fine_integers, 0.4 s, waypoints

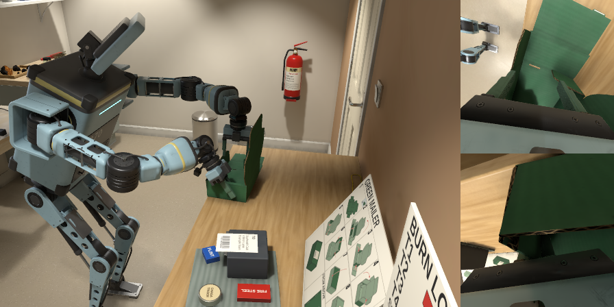R 667 -107 871, 59 -13 -80, 5 99 -12, 14. L 633 118 917, -6 -3 -100, 100 6 -6, 85. Base. Camera 892 -1217 1605, -19 87 -45, 98 21 0
66731,-10656,87079,143,24993,-1710,1394,63274,11828,91675,-21394,-22644,924,8529,0,0,0

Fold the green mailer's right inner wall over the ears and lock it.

66881,-10669,86911,111,24974,-1851,1099,63147,12109,92147,-21836,-22321,801,11000,4,3,1
